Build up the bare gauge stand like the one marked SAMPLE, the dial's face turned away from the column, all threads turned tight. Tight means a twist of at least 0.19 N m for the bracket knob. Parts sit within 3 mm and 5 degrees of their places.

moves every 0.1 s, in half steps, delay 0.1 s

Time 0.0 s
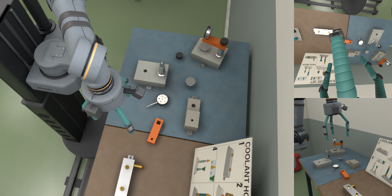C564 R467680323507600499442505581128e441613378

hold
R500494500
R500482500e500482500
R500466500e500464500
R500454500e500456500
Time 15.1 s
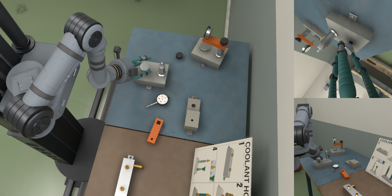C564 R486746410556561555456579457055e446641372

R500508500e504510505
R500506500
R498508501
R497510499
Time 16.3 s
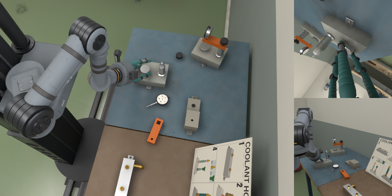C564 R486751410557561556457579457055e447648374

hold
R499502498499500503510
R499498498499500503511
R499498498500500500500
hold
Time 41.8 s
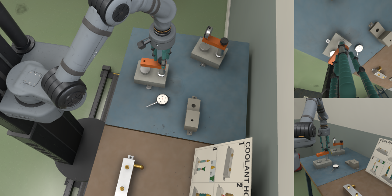C564 R505731405501600500598499482045e469619376

R500500500498384501500
R500500500500384500500
R500500500500386500500
R500500500500386500500
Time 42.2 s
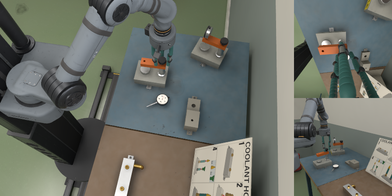C564 R505731405500600500583500556045e469619376

R500500500500384500500
R500500500499384498500
R500500500499392498480
R500500500500434500500
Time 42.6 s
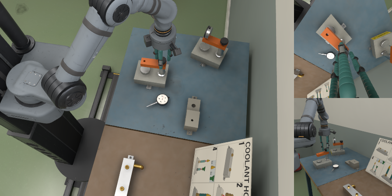C564 R505731405500600500510500600045e469619376

R500500500500488500500
R500502500500550500500
R500500500500594500500
R500502500500612500500e500506500
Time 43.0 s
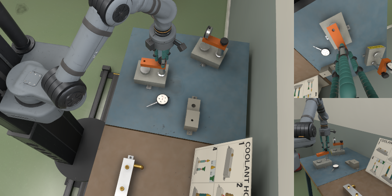C564 R505730405500600500507500600035e469619376

R500502500500616500500
R500502500501616502500
R500502500501616502500
R500502500500616500500
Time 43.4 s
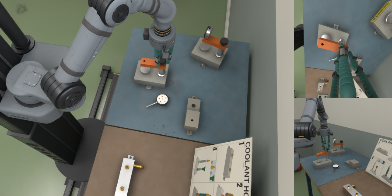C564 R505731405500600499574500567034e469620376

R500502500500616500500
R500500500502616499500
R500500500502616499500
R500500500502616499500
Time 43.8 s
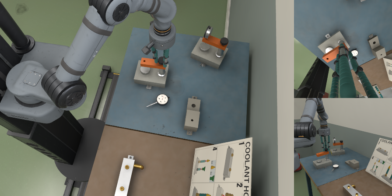C564 R505731405501600499597499474034e469619377

R500500500502616499500
R500500500502616499500e498502494
R500500500502616499500
R500500500502616499500
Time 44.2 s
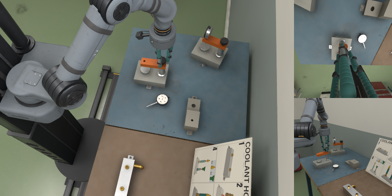C564 R505731405500600498551499414034e469620377

R500500500502616499500
R500502500502616499500
R500502500502616499500
R500502500502616499500
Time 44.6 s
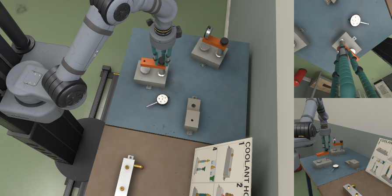C564 R505731405499600499466499406034e469620377

R500502500500614500500
R500502500500614500500
R500502500500616500500e499504496
R500502500500616500500
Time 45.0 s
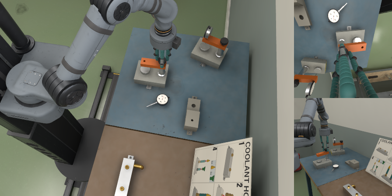C564 R505731405499600500406499466034e470619377

R500502500500616500500
R500502500500616500500
R500500500500608500500
R500500500500568500500
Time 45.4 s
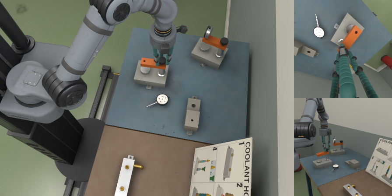C564 R505731405500600500414500552034e469619377

hold
hold
hold
R500500500500498500511
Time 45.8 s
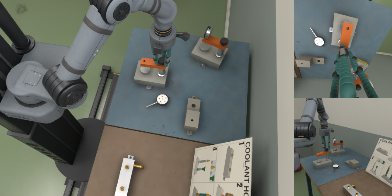C564 R505731405500600500433500574034e469619377

R500500500500490500500
R500500500500448500500
R500500500500406500500
R500500500500388500500
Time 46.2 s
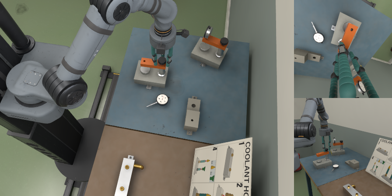C564 R505731405500600500416500554045e469619377

R500500500500384500500
R500500500500384500500
R500500500500386500500
R500500500500386500500
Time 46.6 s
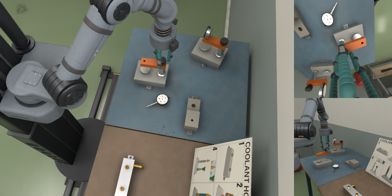C564 R505731405499600499405499469045e469619377

R500500500500384500500
R502500499500384500500
R502500499500384500500
R500500500500384500500
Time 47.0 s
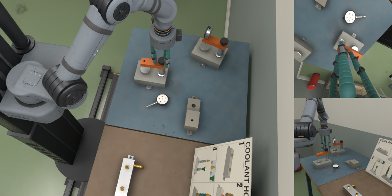C564 R505731404500600499474499404045e469619377

R500500500500384500500
R500500500500386500500
R500500500500386500500
R500500500500384500500
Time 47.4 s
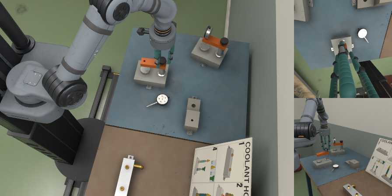C564 R505731405500600499548499412045e469619377

R500500500500384500500e497506492
R500500500498386501500
R499500498498386501500
R500502500500384500500
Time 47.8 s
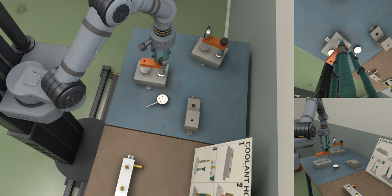C564 R505731404500600499598500481045e469620376

R500502500500384500500
R500500500500384500500
R500500500500384500500
R500500500500386500500
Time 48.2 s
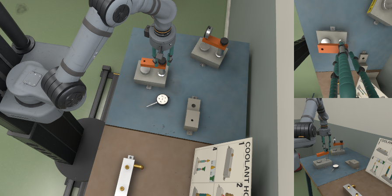C564 R505731404500600500577500564045e469620376

R500500500500386500500
R500500500499384498500
R500500500499392498480
R500500500500436500500
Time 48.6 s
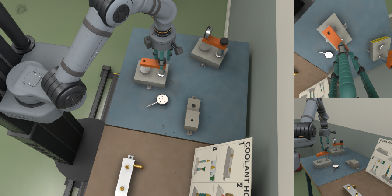C564 R505731404500600500500500600045e469620376

R500500500500488500500
R500500500500548500500
R500500500500594500500
R500500500500614500500
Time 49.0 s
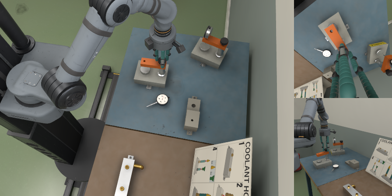C564 R505731405500600500507500600035e469620376

R500500500500616500500
R500500500500616500500e500506500
R500500500500616500500
R500500500502616499500
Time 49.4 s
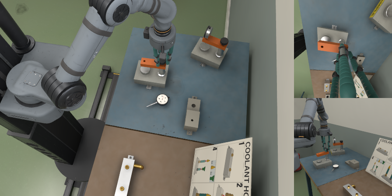C564 R505731405500600499582500558034e469620376

R500500500502616499500
R500500500500616500500
R500500500503616501500
R500500500502616499500
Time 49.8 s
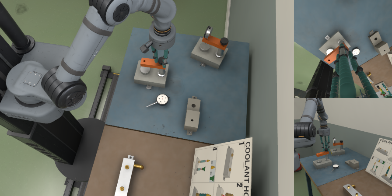C564 R505731405500600499596499473034e469620377

R500500500500616500500
R500500500502616499500
R500500500502614499500
R500500500502614499500
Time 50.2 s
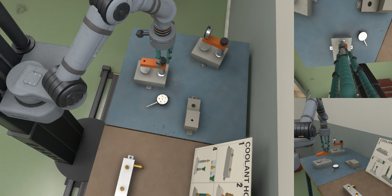C564 R505731405500600499541499409034e469619377

R500500500502616499500e498502494
R500500500502616499500
R500500500502616499500
R500500500500616500500
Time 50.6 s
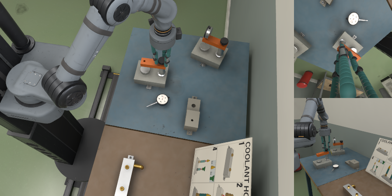C564 R505731405500600499456499410034e469620377

R500500500500616500500
R499500498500616500500
R500500500500616500500
R500500500500616500500
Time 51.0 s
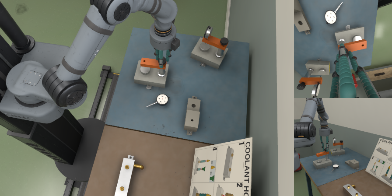C564 R505731405500600499403499478034e469619377

R500500500500616500500
R500500500500616500500e499504496
R500500500502608499500
R500500500502566499500
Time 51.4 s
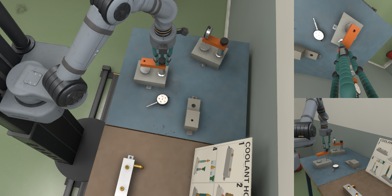C564 R505731405500600499421500561034e470619377

R500500500500522500500
R500500500500504500500
hold
R500500500500500500511
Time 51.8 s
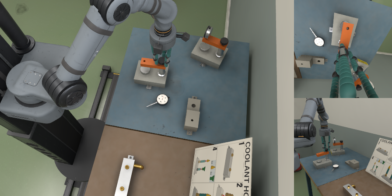C564 R505731405500600500434500575034e469619377

R500500500500498500500
R500500500500488500500
R500500500500448500500
R500500500500408500500
